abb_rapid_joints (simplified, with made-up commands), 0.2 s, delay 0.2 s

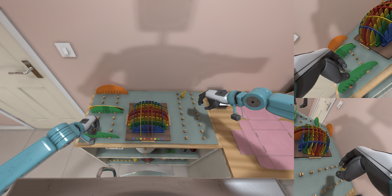R joints 61 71 -89 104 80 -21 -9, 449 -298 215, 11 9 -99, 77 63 14, 20, tips 15 30 124, 21 64 125, 4 64 125. L joints -6 48 -27 122 10 -59 47, 352 270 132, 1 0 -100, -100 3 -1, 18, tips 15 -30 124, 21 -63 125, 4 -63 125. Torso joints 476. Base. Head 0 52. Camera 100 0 726, 62 0 -79, 0 -100 0
T_ROB_R: MoveAbsJ [61.5,71.4,-88.9,103.7,80.0,-20.7,-8.7], v10, fine, tool0;
T_ROB_R: g_MoveTo 19.6;
T_ROB_R: Set_thumb [15.1,29.7,124.3];
T_ROB_R: Set_index [21.4,64.3,125.4];
T_ROB_R: Set_middle [3.9,64.4,125.5];
T_ROB_L: MoveAbsJ [-6.4,48.1,-27.4,121.6,9.8,-59.2,47.0], v10, fine, tool0;
T_ROB_L: g_MoveTo 17.7;
T_ROB_L: Set_thumb [15.2,-30.5,124.2];
T_ROB_L: Set_index [21.4,-62.9,125.0];
T_ROB_L: Set_middle [4.1,-63.4,124.8];
Set_torso [475.8];
Set_base [0.0,0.0,0.0];
Set_head [0.0,52.0];

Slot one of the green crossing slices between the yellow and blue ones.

T_ROB_R: MoveAbsJ [61.5,71.4,-88.9,103.7,79.9,-20.7,-8.7], v10, fine, tool0;
T_ROB_R: g_MoveTo 19.7;
T_ROB_R: Set_thumb [14.7,29.5,124.3];
T_ROB_R: Set_index [21.5,64.3,125.4];
T_ROB_R: Set_middle [3.9,64.0,125.4];
T_ROB_L: MoveAbsJ [-6.6,47.8,-27.2,121.6,9.1,-60.1,47.6], v10, fine, tool0;
T_ROB_L: g_MoveTo 17.5;
T_ROB_L: Set_thumb [15.1,-30.5,124.2];
T_ROB_L: Set_index [21.4,-63.0,125.0];
T_ROB_L: Set_middle [4.2,-62.7,124.8];
Set_head [-0.2,52.0];
